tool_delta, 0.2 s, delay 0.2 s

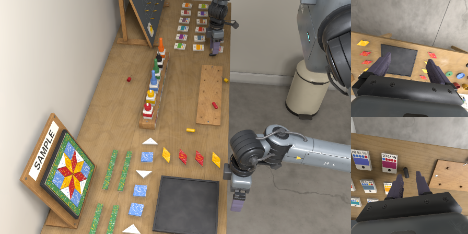R 191 1067 1412, 0 100 0, 19 0 -98, 35. L 177 910 535, 0 100 0, -11 0 -99, 94. Base. Camera 1119, 0 74 67, 100 0 0

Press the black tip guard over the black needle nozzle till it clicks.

R500480502500500497465 L500500500 B500500500
